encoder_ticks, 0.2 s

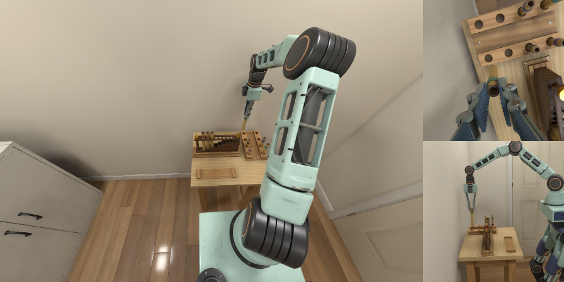R joints 23 45 20 76 -17 60 -89, 617 -113 220, 2 -1 -100, -100 2 -2, 16. Torso joints 411. Base. Camera -4 130 761, 62 -4 -78, -6 -100 0
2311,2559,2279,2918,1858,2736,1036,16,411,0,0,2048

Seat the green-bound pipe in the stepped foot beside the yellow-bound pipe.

2292,2489,2291,2981,1872,2748,1072,9,411,0,0,2048
